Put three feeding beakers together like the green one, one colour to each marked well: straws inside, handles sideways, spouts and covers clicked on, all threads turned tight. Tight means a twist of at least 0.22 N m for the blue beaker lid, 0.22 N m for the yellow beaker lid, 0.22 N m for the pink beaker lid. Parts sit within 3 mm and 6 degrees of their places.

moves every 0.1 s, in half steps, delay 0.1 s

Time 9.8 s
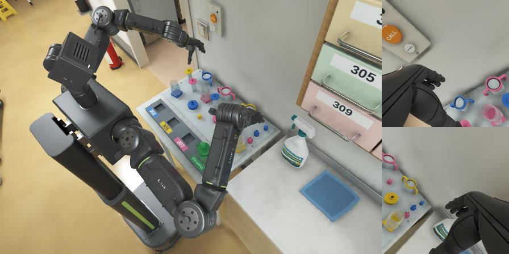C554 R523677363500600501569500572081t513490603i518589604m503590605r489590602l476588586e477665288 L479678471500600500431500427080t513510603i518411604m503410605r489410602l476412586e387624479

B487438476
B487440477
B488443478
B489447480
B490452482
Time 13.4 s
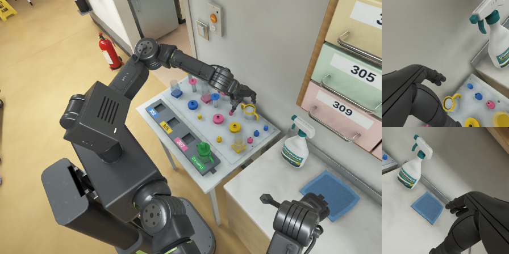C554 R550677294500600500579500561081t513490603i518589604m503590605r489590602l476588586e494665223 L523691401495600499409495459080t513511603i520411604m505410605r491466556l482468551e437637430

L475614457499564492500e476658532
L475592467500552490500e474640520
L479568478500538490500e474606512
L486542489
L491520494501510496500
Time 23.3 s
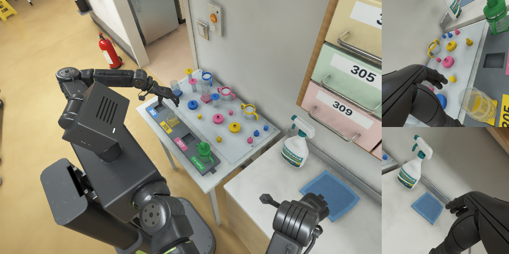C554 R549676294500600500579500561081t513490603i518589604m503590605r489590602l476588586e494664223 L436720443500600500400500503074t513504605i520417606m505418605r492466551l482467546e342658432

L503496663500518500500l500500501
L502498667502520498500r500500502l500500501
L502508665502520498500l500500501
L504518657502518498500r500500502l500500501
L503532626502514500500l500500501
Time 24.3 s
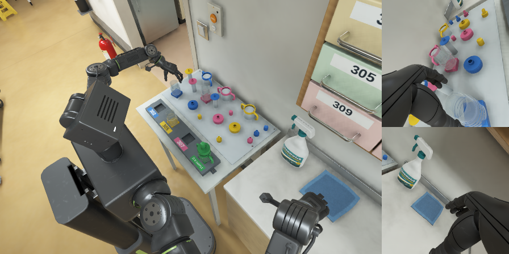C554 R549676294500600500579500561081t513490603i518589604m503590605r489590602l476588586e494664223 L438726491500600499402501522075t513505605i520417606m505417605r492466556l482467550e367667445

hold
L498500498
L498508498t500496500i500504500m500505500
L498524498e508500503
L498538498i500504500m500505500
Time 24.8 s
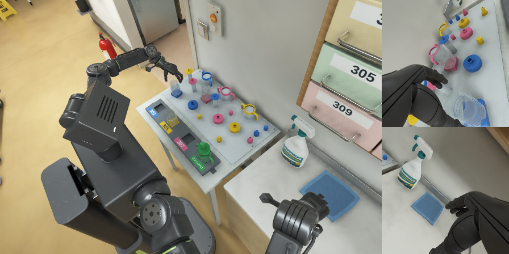C554 R549676294500600500579500561081t513490603i518589604m503590605r489590602l476588586e494664223 L438727491500600500402500522070t513503605i520419606m505420605r492466556l482468550e367667445

L498540498t500497500i500504500m500505500
L498532498t500497500i500504500m500505500
L498520498t500497500i500504500m500505500
Lt500497500i500504500m500505500
Lt500497500i500504500m500505500
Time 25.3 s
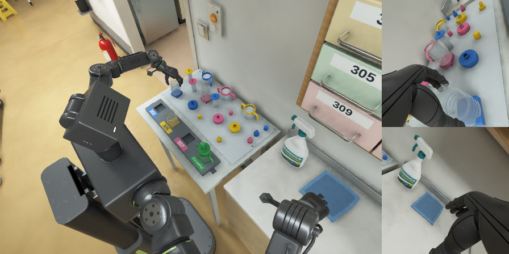C554 R549676294500600500579500561081t513490603i518589604m503590605r489590602l476588586e494664223 L438734491500600500402500522059t513498605i520425606m505427605r492466556l482468550e368669446

Lt500497500i500504500m500505500
Lt500497500i500504500m500505500
Lt500497500i500504500m500505500
Lt500497500i500505500m500505500
Lt500497500i500505500m500505500
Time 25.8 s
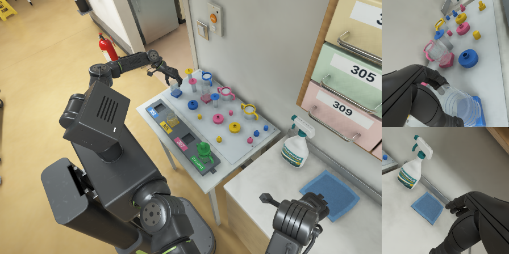C554 R549676294500600500579500561081t513490603i518589604m503590605r489590602l476588586e494664223 L438734491500600500402500522048t513494605i520431606m505435605r492466556l482468550e368669446

Lt500501500i500505500m501500500
Li500505500
Li500506500
Lt500495499i500502499m500503499
L498496500t500485499i499505499m499508498r500500498l500499499
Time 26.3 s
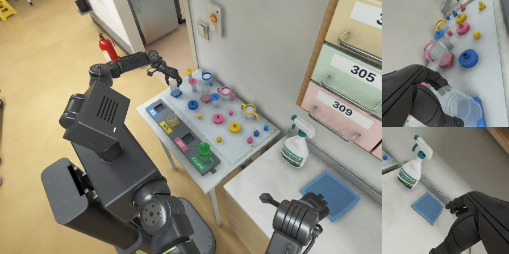C554 R549676294500600500579500561081t513490603i518589604m503590605r489590602l476588586e494664223 L438734491500600500402500522046t513496605i520438606m506435605r492466556l482468550e368669446

L498484498t501476497i499508498m499511497l500500498
L493466493t501477497i499511498m499511497r500500497
L478454474500506500500t502476496i499513497m500513496l501500498
L458448450500512500500r500500498l501500498
L434462422500518500500r500500498
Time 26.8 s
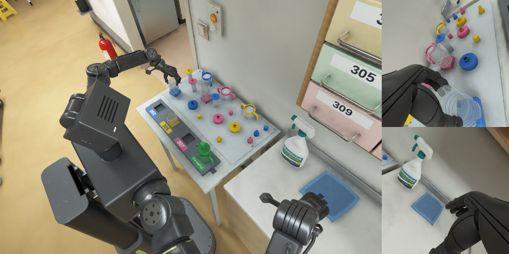C554 R549676294500600500579500561081t513490603i518589604m503590605r489590602l476588586e494664223 L436729489500600500403500523042t513492604i521438605m505437605r492466553l483467547e366667445

L417478401500524500500m500512497r500500498l500500498
L407492391500526500500
L409496391498526500500r499500498l500500498
L426498410498522500500
L448498434498516500500r500500498l500499499
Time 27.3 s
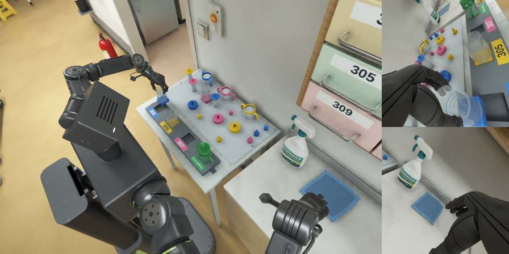C554 R549676294500600500579500561081t513490603i518589604m503590605r489590602l476588586e494664223 L420725470500600501408500538042t513492604i521438605m506438605r492466550l483467545e347661436

L470500462
hold
Lt502476496m499513496r500499499l500499499
Lt501483498i498509498m499509497
hold
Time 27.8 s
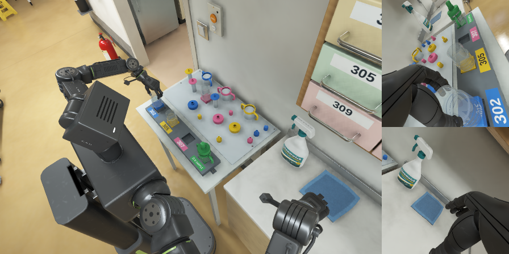C554 R549676294500600500579500561081t513490603i518589604m503590605r489590602l476588586e494664223 L415725463500600500410500543042t513492604i521438605m506438605r492466548l482466543e341658431

Lr499499499l500499499
L500504498t501482498i499509499m500509498
L503516496500502500500
L505528495
L503532496
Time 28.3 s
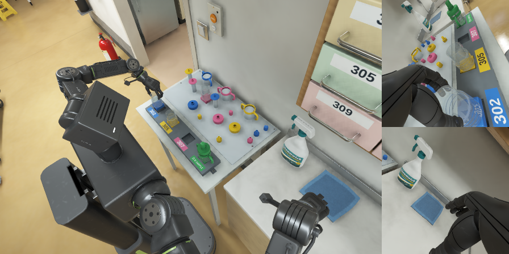C554 R549676294500600500579500561081t513490603i518589604m503590605r489590602l476588586e494664223 L415727463500600500410500544042t513493604i520438606m505438605r491465547l482465542e342658432

L500530498
L500526498
L498520498
L498514500
L498508500
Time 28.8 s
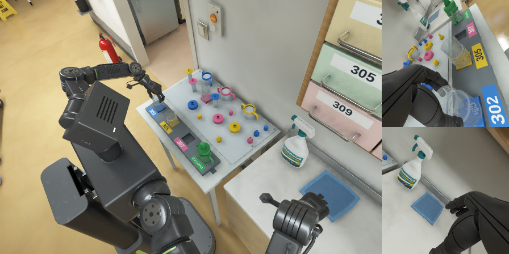C554 R549676294500600500579500561081t513490603i518589604m503590605r489590602l476588586e494664223 L416733463500600500410500544042t513493604i520438606m505438605r491465547l482465542e343659433

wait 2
Lt500485499i499507499m500507498r500499500
Lt500495500i500502500m500503500
Lt500501500i500499500m500499500r500501500
L498498500t500501500i500499500r500501500
L498486500t500502500i500498500m500498500
L498466500t500502500i500498500m500498500
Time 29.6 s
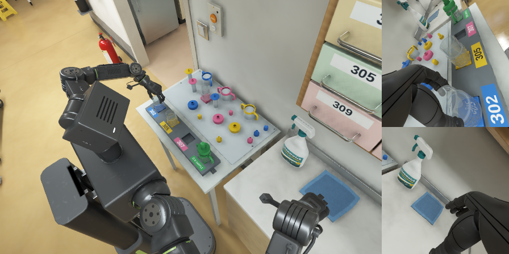C554 R549676294500600500579500561081t513490603i518589604m503590605r489590602l476588586e494664223 L415733463500600500410500544045t513495604i520436606m505436606r491465547l482465542e344659433

L500438498t500505500i500493500m500493500r500500501l500501501
L508418499t500509500i500486500m500487500r500502502l500501503
L540428505500502500500t500512499i500483499m500483499r500501505l501502504
L577452513500504500500t499507500l501501505
L614478521500506500500t499501500r500500503l500501502
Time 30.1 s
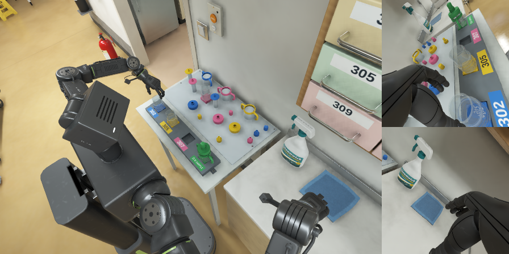C554 R549676294500600500579500561081t513490603i518589604m503590605r489590602l476588586e494664223 L417722463500600500410500544068t513504604i521423606m505424606r491467550l482466545e342658432

L641492528500506500500m500498500r500500502l500500501
L655496528500508500500r500500502l500500501e627538566
L661498529500508500500t500499500e646534561
L664498528502508500500r500500502l500500501e656524551
L664500528502508498500l500500501e664522538
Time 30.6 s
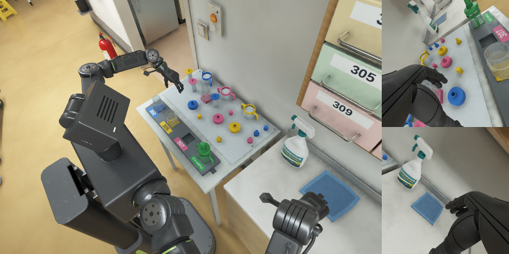C554 R549676294500600500579500561081t513490603i518589604m503590605r489590602l476588586e494664223 L444720469500600499413500548075t512505604i520417605m505417605r491466554l482467548e363665444

L662508527502508498500l500500501e671520523
L654520526502508498500
L622532521l501500501
L585540514
L545532508502502498500
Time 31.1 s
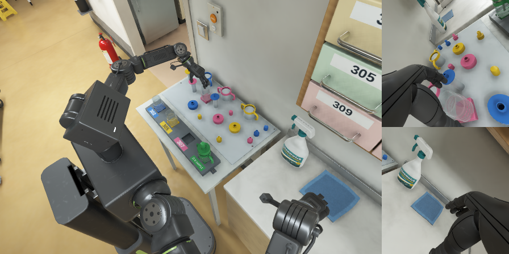C554 R550676294500600500579500561081t513490603i518589604m503590605r489590602l476588586e494664223 L476722474499600499415500553075t512504604i520417605m505417605r492467555l482467549e397670449

hold
L504506501
hold
hold
hold
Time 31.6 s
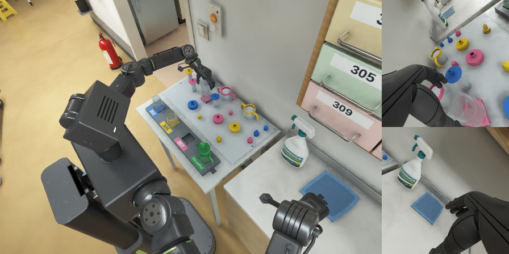C554 R549676294500600500579500561081t513490603i518589604m503590605r489590602l476588586e493664223 L482726475500600500416500554075t512504604i520417605m505417605r492467555l482467550e405672447

L498516500t500495500i499507500m500505500
L498532498
L498540498t500495500i500507500m500505500
L498538498t500496500i500507500m500505500
L496526499t500495500i500507500m500505500
Li500506500m500505500
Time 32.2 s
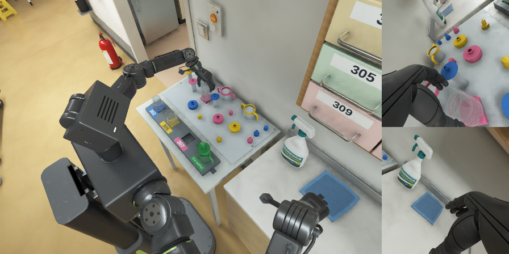C554 R549676294500600500579500561081t513490603i518589604m503590605r489590602l476588586e494664223 L482732475500600500416500554062t513499605i520426605m505423605r492467555l482467550e406675447

Lt500496500i500506500m500505500
L498500498t500496500i500505500m500505500
Lt500496500i500505500m500505500
Lt500496500i500505500m500505500
Lt500501500i500500501m500505500
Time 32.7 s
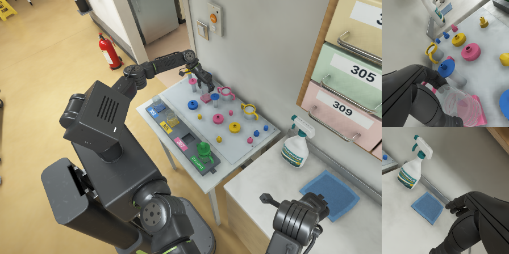C554 R549676294500600500579500561081t513490603i518589604m503590605r489590602l476588586e494664223 L482734475500600500416500554048t513493605i520434605m505431605r492467555l482467550e406676446

Lt500501500i500499500m500505500
Lm500505500
Lm500505500
Lt500494500i500503500m500501500
Lt501484499i499508500m500504499r500499498l500500498
L498492500t501475496i499511498m500508497r500500497
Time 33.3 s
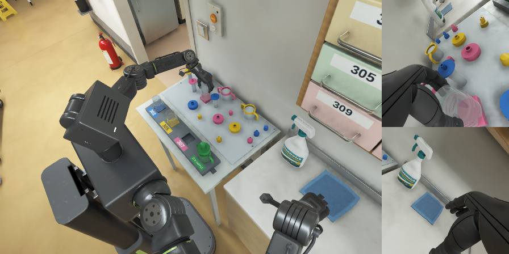C554 R549676294500600500579500561081t513490603i518589604m503590605r489590602l476588586e494664223 L482734475500600500416500554046t512494605i520435605m505437605r492467555l482467550e406676446

L498478500t501476496i499511498m500510496
L498448500t501476496i499514497m499513496r500500498l501500498
L498408500r500500498
L494378489t502476496r500500498l500500498e474446512
L487366471r500500498l500500498e463438516
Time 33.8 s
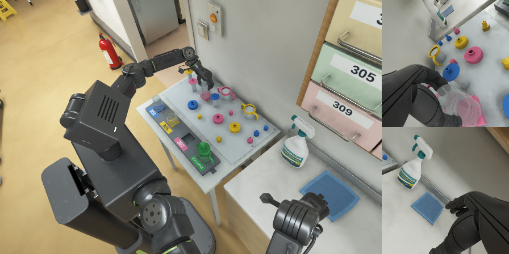C554 R550676294500600500579500561081t513490603i518589604m503590605r489590602l476588586e494664223 L482727475500600500416500554041t512491605i520436605m505437605r492466552l483467547e405673447

L477384443
L466420415r500500498l500499498
L457456393
L453480381
L452492374498502500500r500499499l500499499
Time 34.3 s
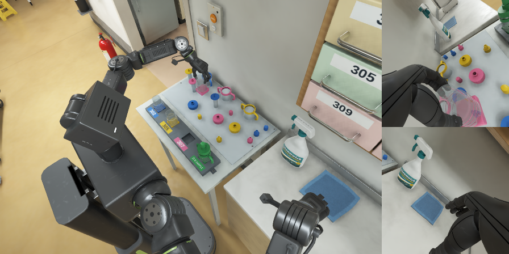C554 R549676294500600500579500561081t513490603i518589604m503590605r489590602l476588586e494665223 L478707464500600501416500554041t512491605i520437605m505437605r492467549l482466544e392664450

L451498372e432494493
L451500372e439492492
L451500372498502502500e447490491
L451510372r500499499e455498490
L452524374e459502491
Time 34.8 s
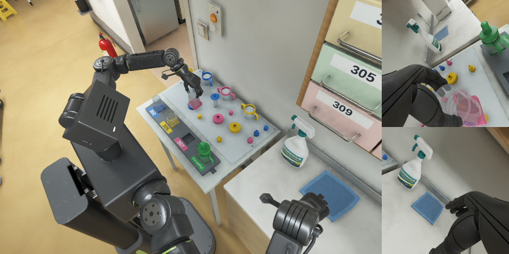C554 R549677294500600500579500561081t513490603i518589604m503590605r489590602l476588586e493664223 L469706439500600501416499555041t512491605i520437605m505438605r492466548l482465543e377662448

L452556376498502500500e467514490
L452590376e479520492
L458602389e487528496
L468586415
L478556448498502500500
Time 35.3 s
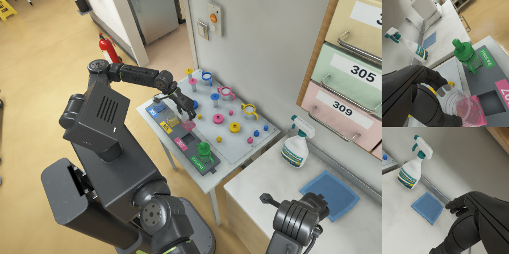C554 R549676294500600500579500561081t513490603i518589604m503590605r489590602l476588586e494664223 L460718414500600501417499555041t512491605i520437605m505438605r492465547l482465543e370665447

L488528474
L494512489t501479497i499511498m501510498r499499499
Lt500483497i499510498m501508498
Lt500483498
hold
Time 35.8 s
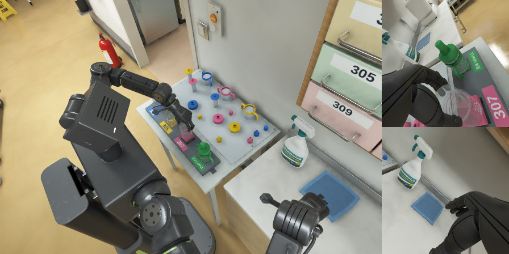C554 R549676294500600500579500561081t513490603i518589604m503590605r489590602l476588586e494664223 L457725408500600500417500556042t512491605i520437605m506437605r491464547l482465543e370667446

L498500500t502482498
L500512498
L503524496498498500500
L503532496
L500532498
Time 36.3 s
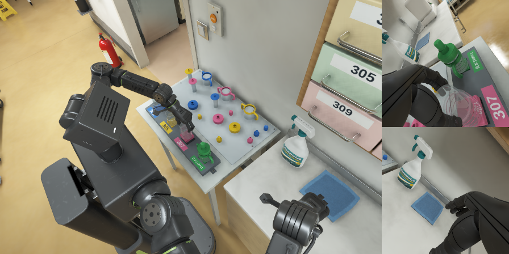C554 R549676294500600500579500561081t513490603i518589604m503590605r489590602l476588586e494664223 L457727407500600500417500556042t512492604i520437605m506437605r491464547l482465543e371668446

L498526498
L498522498
L498516500
L498512500
hold
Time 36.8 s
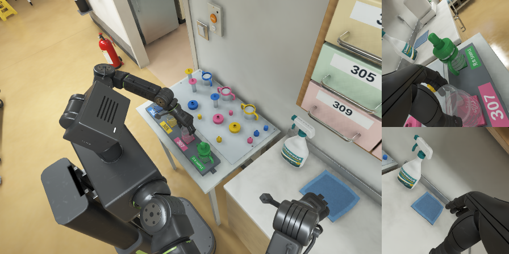C554 R549676294500600500579500561081t513490603i518589604m503590605r489590602l476588586e494664223 L458732407500600499417500555042t512492604i520437605m506437605r491464547l482465543e372670447

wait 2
Lt502486499i499507499m500506499
Lt501495500i500502500m500502500
Lt500501500i500499500m500499500
L498498500t500501500i500499500m500499500
L498486500t500502500i500498500m500498500
L498466500t500502500i500498500m500498500
L500438502t500505500i500493500m500493500r500501501l500500501
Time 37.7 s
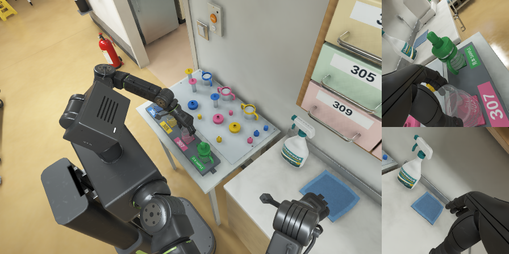C554 R549676294500600500579500561081t513490603i518589604m503590605r489590602l476588586e494664223 L458733407500600499417500555046t512494604i520435605m506436605r491464547l482465543e372670447

L503418507t500503500i500492500m500491500l500500502
L519428532t500501500r500501505l501502504
L540452562t500498500r500501504l500501503
L561478594500500500500m499499500l501502503e541490511
L576492616t500498500r501502503l501501503
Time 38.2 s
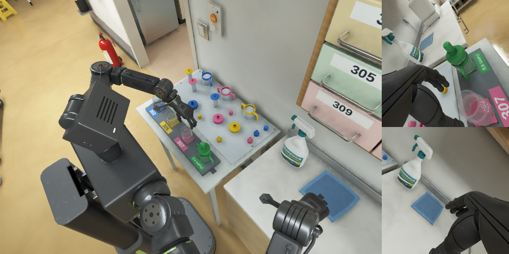C554 R549676294500600500579500561081t513490603i518589604m503590605r489590602l476588586e494664223 L460720411500600500417500555058t512497605i521427605m506427605r491466551l482466546e372666447

L584498628
L585498630502498498500i499500500r500500502
L587498632l500500501
L587500632r500499501
L585508630e608512498
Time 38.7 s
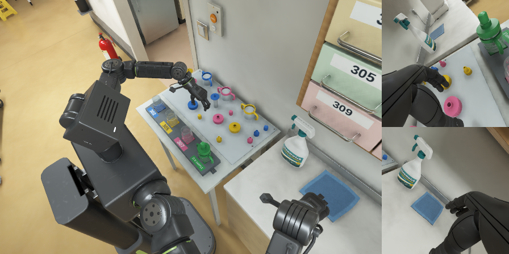C554 R549676294500600500579500561081t513490603i518589604m503590605r489590602l476588586e494664223 L477719436500600499416500555056t512496605i520427605m505426605r492467554l482467549e386667449

L581518623502498500500r500500501
L564530600
L545538571
L524532539
hold
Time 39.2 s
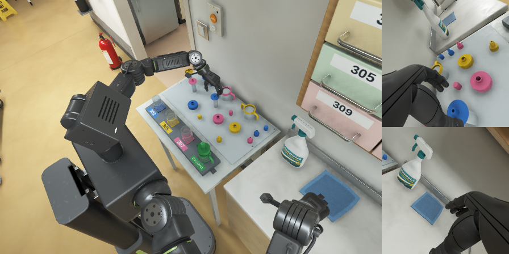C554 R550676294500600500579500561081t513490603i518589604m503590605r489590602l476588586e494665223 L493723459499600499416500554056t512495605i520427605m505426605r492467555l482467550e406671447

hold
hold
hold
hold
hold
L496504499t500497500i500503500m500503500
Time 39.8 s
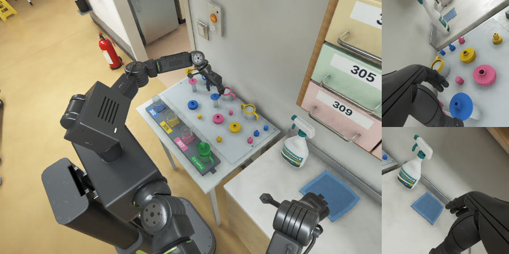C554 R549676294500600500579500561081t513490603i518589604m503590605r489590602l476588586e494665223 L494726461499600500416499554056t512495605i520427605m505426605r492467555l482467550e409672447

L496506499t500492500i500508500m500508500
L496508499t500488500i500512500m500512500
L498510500t500489500i500512500m500512500
L498510498t500489500i500512500m500513500
L498510498t500490500i500512500m500513500
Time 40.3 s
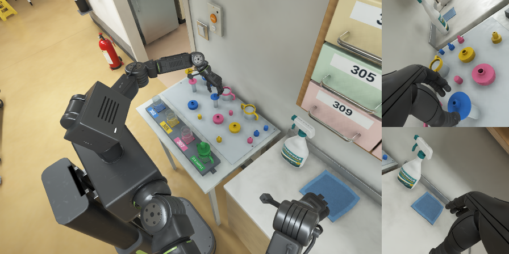C554 R549676294500600500579500561081t513490603i518589604m503590605r489590602l476588586e494665223 L494727461499600500416499554032t512484605i520439605m505439606r492467555l482467550e409673447

L498508498500500498500t500490500i500506500m500506500
L498510498i500506500m500506500
L496514499
L496518499t500499499i500501499m500502499
L496516499t501494498i500504499m500504498r500499499l500500499
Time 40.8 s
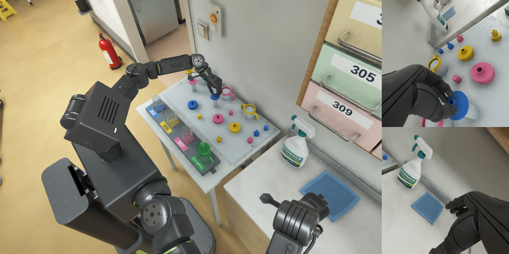C554 R549676294500600500579500561081t513490603i518589604m503590605r489590602l476588586e494665223 L494730461500600500416500554010t513473605i520450606m505450606r492467555l482467550e409674446

Lt500498500i500501500m500500499r500500501l500500501
Lt500497500i500501500m500501500r500500501l500499500
L498500500t500494498i499503499m500503499r500500499l500499499
Lt501491497i499505498m500505498r500500497l501500498
Ll501500498
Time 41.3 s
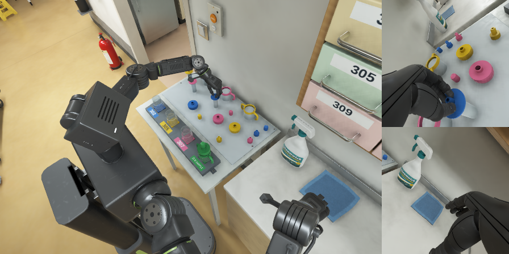C554 R549676294500600500579500561081t513490603i518589604m503590605r489590602l476588586e494665223 L494732461500600500416500554005t513470604i520451605m505452605r492466555l482467549e409675446

Lt501492497i499506498m500505498r500500498l501500498
Lm500504499r500500498l500500498
Lr500500498l500500498
Li499505499r500500498l500500498
L498492500
